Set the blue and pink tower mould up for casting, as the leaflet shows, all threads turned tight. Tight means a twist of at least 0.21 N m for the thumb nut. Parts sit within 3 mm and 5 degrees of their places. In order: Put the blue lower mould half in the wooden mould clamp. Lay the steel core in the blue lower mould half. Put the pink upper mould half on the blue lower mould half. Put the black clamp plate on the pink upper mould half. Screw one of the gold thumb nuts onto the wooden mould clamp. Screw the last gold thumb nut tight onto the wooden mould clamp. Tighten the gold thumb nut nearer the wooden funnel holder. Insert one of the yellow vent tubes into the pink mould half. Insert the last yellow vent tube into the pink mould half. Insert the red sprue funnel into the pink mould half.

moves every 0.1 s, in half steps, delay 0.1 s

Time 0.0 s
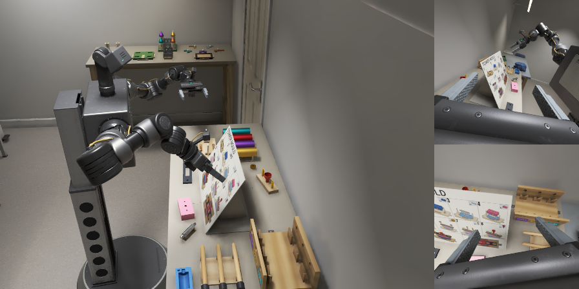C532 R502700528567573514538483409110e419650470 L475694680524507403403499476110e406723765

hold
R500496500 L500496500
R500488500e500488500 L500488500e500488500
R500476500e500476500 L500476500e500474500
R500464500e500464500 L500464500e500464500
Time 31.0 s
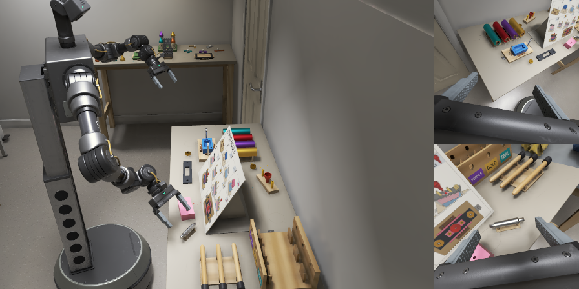C532 R465757530564564458445501417109e404674504 L434705746558569457441500419110e340676795

R504506498
R517520495
R525532492
R530536485499500502500
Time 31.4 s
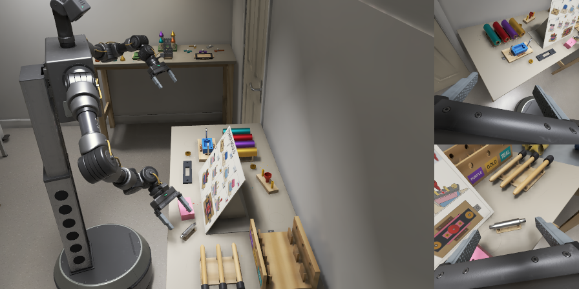C532 R468760529564564458445501417109e404674504 L434705746558569457441500419110e340676795

R529534480
R525530482
R518524487
hold
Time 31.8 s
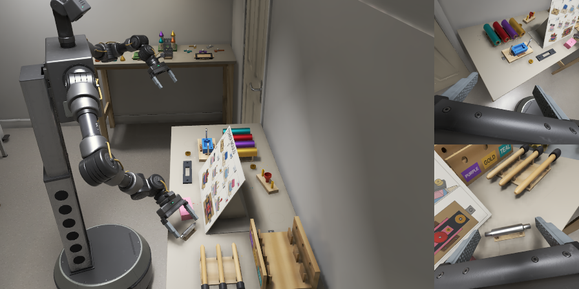C532 R473766526564564457445499417109e404678506 L434705746558569457441500419110e340676795

R503502500
hold
R500500500500500500460
R500500500500500500460
R500500500500500500460
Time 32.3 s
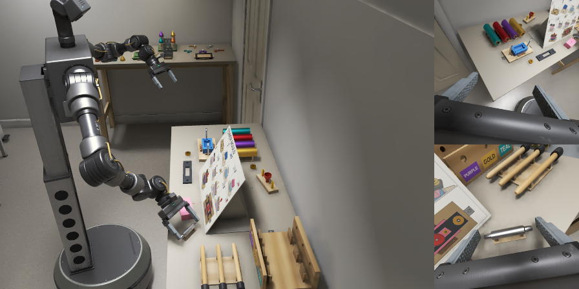C532 R474768525564564458445500417109e404679506 L434705746558569457441500419110e340676795

R500500500500500500460
R500500500500500500490
R500500500500500500490
R500500500500500500490
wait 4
R500480500
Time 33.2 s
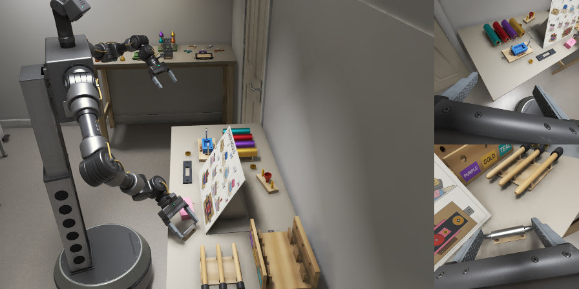C532 R475768525564564458445500417095e404679506 L434705746558569457441500419110e340676795

R500458500
R500428500
R501410506
R509410517
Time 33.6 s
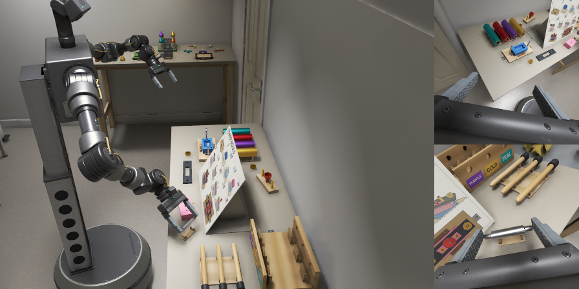C532 R475757525564564458445500417095e405672503 L434705745558569457441500419110e340676795

R517422529500498500500
R521434535500496500500e504488498
R519448531500496500500e495518503
R516466525e488548506
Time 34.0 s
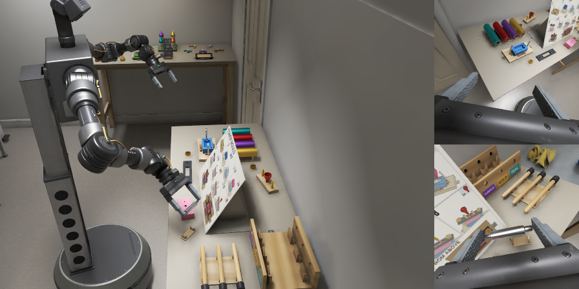C532 R478741531565564459447500415095e407661501 L434705746558569457441500419110e340676795

R516468525500498500500e483572512
R516470525500496500500e477598525
R516468525e477634548
R523466532500496497500e469670583
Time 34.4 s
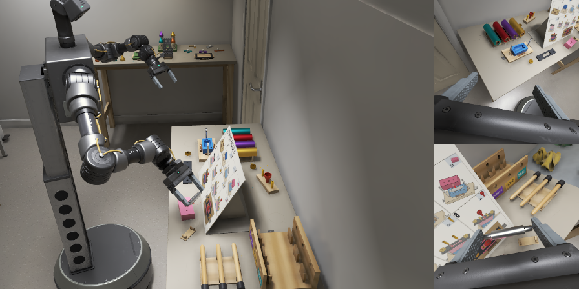C532 R481735537565565461449500414095e404675505 L434705745558569457441500419110e340676795

R526468531499496494500e457686622
R507484511498500499500e446682651
R494490501496502502500e462636646
R493488505e488588627
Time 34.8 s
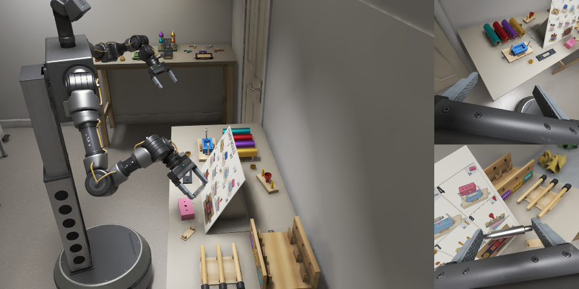C532 R484730540566565462450501413095e395712528 L434705746558569457441500419110e340676795

R503484512e507560610
R507486513500498500500e513540590
R509486515e514526575
R507482513e516518564
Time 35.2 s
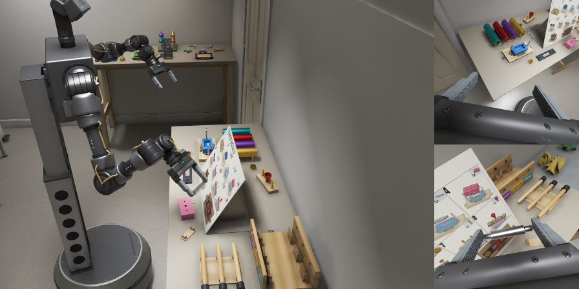C532 R485728542567565462451500413095e395726552 L434705746558569457441500419110e340676795

R506482515498498499500e513514554
R506482515e514510547
R513470531500496500500e523510570
R527448560500494500500e537504591
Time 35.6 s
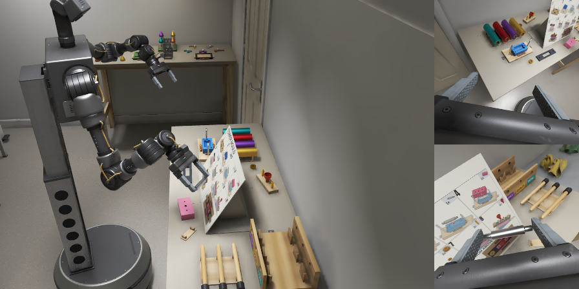C532 R487724546567564463452500412095e398729564 L434705746558569457441500419110e340676795

R533436583500490500500e550494588
R532438595498488499500e554486577
R530448601498488499500
R526458605500488500500
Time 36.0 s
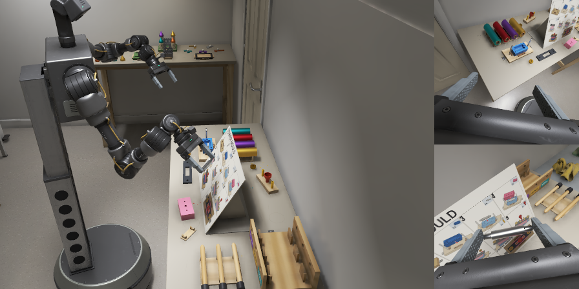C532 R493712563569564468458500409095e408729583 L434705746558569457441500419110e340676795

R522470607500486500500
R518480612500486500500
R514486617500484500500
R514490617500484500500
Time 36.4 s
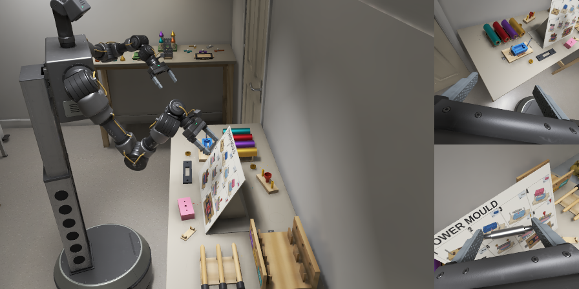C532 R498706587572564474467499406095e415725593 L434705746558569457441500419110e340676795

R512494617501484498500e519488515
R510496616500486500500
R510496613502486501500
R513494615502484501500e532478515
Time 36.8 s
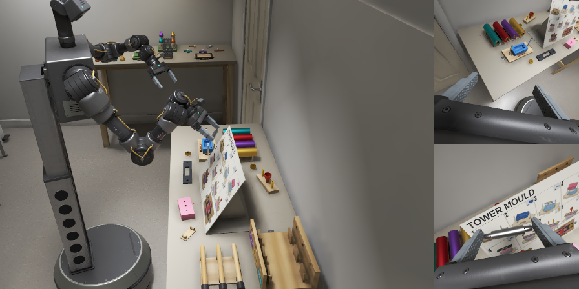C532 R501705611574564482477499403095e420722598 L434705746558569457441500419110e340676795

R510498618501484498500
R507504616500484500500
R503512615502484501500
R498520614502484501500e534472509
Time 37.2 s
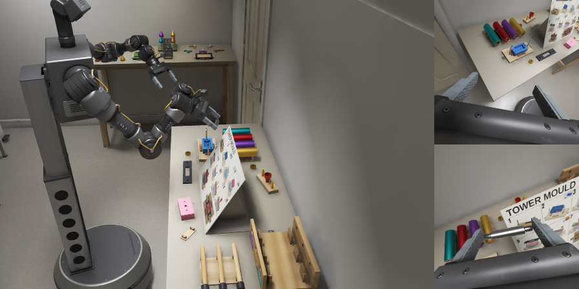C532 R503705633576564489486499401095e427717602 L434705746558569457441500419110e340676795

R494534610501484498500e538470494
R487548602501486498500e539468493
R480562592502486501500e536468493
R475572582500488503500
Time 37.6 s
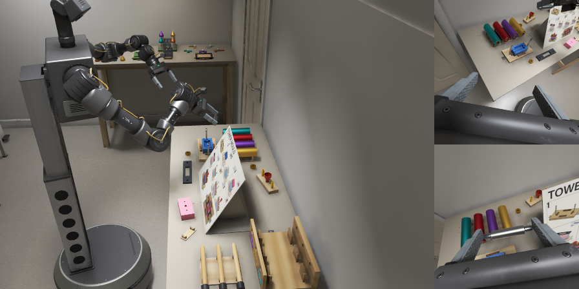C532 R501713659577564498498499400095e435710603 L434705746558569457441500419110e340676795

R470582576502488501500
R467588571502490501500
R466592562500490503500
R469596557500492503500
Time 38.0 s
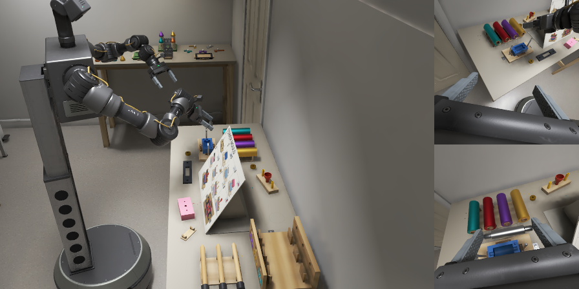C532 R495731675577564503505499400095e444700603 L434705746558569457441500419110e340676795

R476596542502494501500
R486592524502496501500
R493576509
R498558503
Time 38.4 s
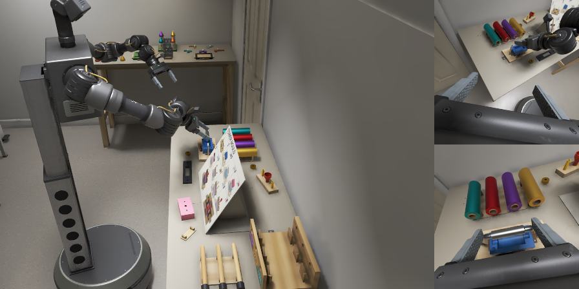C532 R491751683577564506509499400095e449692609 L434705746558569457441500419110e340676795

R498536499502498501500
R498514499
hold
hold
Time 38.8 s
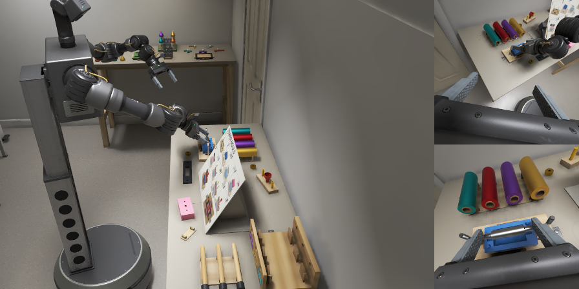C532 R491757683576564507510499400095e449691611 L434705746558569457441500419110e340676795

hold
R500500500
hold
R500506500
R498512499500502500500
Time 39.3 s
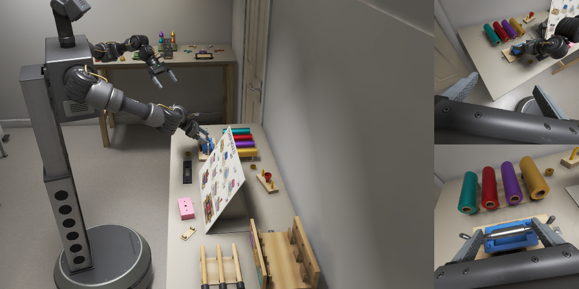C532 R491757683576564507510499400095e449691611 L434705746558569457441500419110e340676795

R498514499
R497514500
R499512502
R500508500
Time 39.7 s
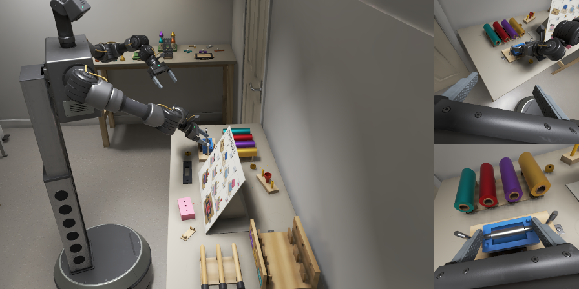C532 R491761683576564506509499400095e448691612 L434705746558569457441500419110e340676795

hold
R498502499
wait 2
R498502499499500502511
hold
